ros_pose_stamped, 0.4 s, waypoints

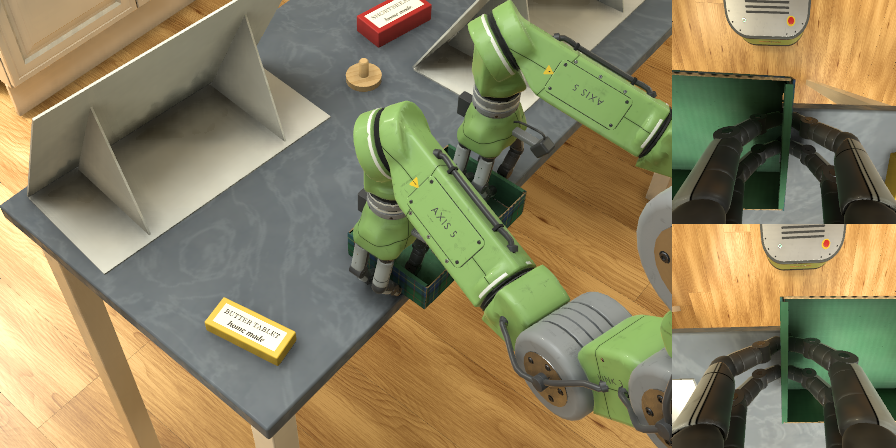R 463 -112 26, 0 0 -100, 1 100 0, 0, tips 19 -8 143, 18 9 142, -18 8 142, -18 -9 144. L 466 94 14, 0 0 -100, 0 100 0, 2, tips 18 10 144, 18 -8 144, -18 -9 144, -18 9 145. Base. Camera 32 656 1008, 43 -46 -78, -75 -66 -3
right_pose: {position: {x: 0.4632, y: -0.1124, z: 0.0260}, orientation: {x: 0.005, y: 1.000, z: -0.002, w: 0.000}}
right_gripper: {position: 0.0004}
right_thumb: {thumb_x: 0.0188, thumb_y: -0.0079, thumb_z: 0.1433}
right_index: {index_x: 0.0184, index_y: 0.0085, index_z: 0.1420}
right_middle: {middle_x: -0.0184, middle_y: 0.0077, middle_z: 0.1420}
right_ring: {ring_x: -0.0184, ring_y: -0.0086, ring_z: 0.1435}
left_pose: {position: {x: 0.4664, y: 0.0936, z: 0.0145}, orientation: {x: -0.001, y: -1.000, z: -0.002, w: 0.002}}
left_gripper: {position: 0.0021}
left_thumb: {thumb_x: 0.0184, thumb_y: 0.0101, thumb_z: 0.1442}
left_index: {index_x: 0.0184, index_y: -0.0079, index_z: 0.1444}
left_middle: {middle_x: -0.0184, middle_y: -0.0093, middle_z: 0.1437}
left_ring: {ring_x: -0.0184, ring_y: 0.0090, ring_z: 0.1446}
base: {forward: 0.0000, left: 0.0000, turn_left: 0.000}

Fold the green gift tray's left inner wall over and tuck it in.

right_pose: {position: {x: 0.4635, y: -0.1127, z: 0.0209}, orientation: {x: 0.005, y: 1.000, z: 0.000, w: 0.001}}
right_gripper: {position: 0.0000}
right_thumb: {thumb_x: 0.0188, thumb_y: -0.0010, thumb_z: 0.1395}
right_index: {index_x: 0.0184, index_y: 0.0052, index_z: 0.1406}
right_middle: {middle_x: -0.0184, middle_y: 0.0034, middle_z: 0.1407}
right_ring: {ring_x: -0.0184, ring_y: 0.0054, ring_z: 0.1370}
left_pose: {position: {x: 0.4664, y: 0.0918, z: 0.0141}, orientation: {x: -0.002, y: -1.000, z: 0.000, w: 0.001}}
left_gripper: {position: 0.0002}
left_thumb: {thumb_x: 0.0184, thumb_y: 0.0042, thumb_z: 0.1420}
left_index: {index_x: 0.0184, index_y: -0.0019, index_z: 0.1422}
left_middle: {middle_x: -0.0184, middle_y: -0.0040, middle_z: 0.1414}
left_ring: {ring_x: -0.0184, ring_y: -0.0013, ring_z: 0.1399}
base: {forward: 0.0000, left: 0.0001, turn_left: 0.000}
